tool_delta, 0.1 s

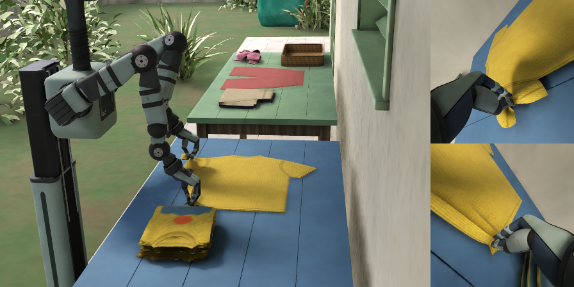R -110 813 1718, -2 100 1, 99 2 -15, 0, tips 13 31 105, 18 43 106, 4 43 106, -11 38 103. L -120 793 2060, 1 100 0, -99 1 -15, 0, tips 14 -27 104, 18 -39 104, 3 -36 104, -10 -38 102. Base. Camera 1640, -1 34 94, 100 4 0

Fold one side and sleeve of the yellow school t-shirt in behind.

R501506493504499500500t504536480i497479489m501488493r500500500 L504485479497499505500t503469485i497518489m501507495r500499500
